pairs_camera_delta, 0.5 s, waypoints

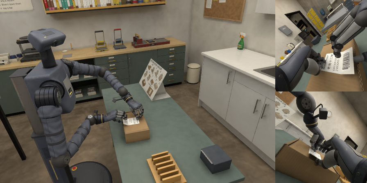R -99 191 1254, 79 45 41, 58 -77 -27, 31, tips 15 24 124, 21 70 125, 4 70 125, -13 70 122, -28 72 110. L 1 188 1283, 30 93 20, -59 2 80, 0, tips 14 -46 117, 24 -51 126, 3 -47 123, -13 -51 122, -27 -53 109. Base. Camera 1664, -6 -88 -47

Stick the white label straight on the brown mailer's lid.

R: position x=+9 y=+0 z=+1 rotation rx=+0.1 ry=-0.1 rz=+0.1 grip=+1 thumb thumb_x=+0 thumb_y=+0 thumb_z=+0 index index_x=+0 index_y=+0 index_z=+0 middle middle_x=+0 middle_y=+0 middle_z=+0 ring ring_x=+0 ring_y=+0 ring_z=+0 little little_x=+0 little_y=+0 little_z=+0 | L: position x=-2 y=+13 z=+7 rotation rx=+0.3 ry=-0.6 rz=+1.2 thumb thumb_x=-5 thumb_y=+6 thumb_z=+2 index index_x=-1 index_y=+2 index_z=-1 middle middle_x=-1 middle_y=-3 middle_z=+3 little little_x=+0 little_y=+0 little_z=+0 | base forward=+0 left=+0 turn_left=+0.0
